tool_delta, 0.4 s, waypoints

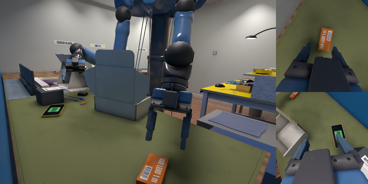R -313 128 743, 21 68 -70, -96 0 -30, 94. L 77 196 328, -15 91 -38, -93 0 37, 73. Base. Camera 272, 1 23 97, 100 -4 0

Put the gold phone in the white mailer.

R484582573500447500500 L500500500 B500500500
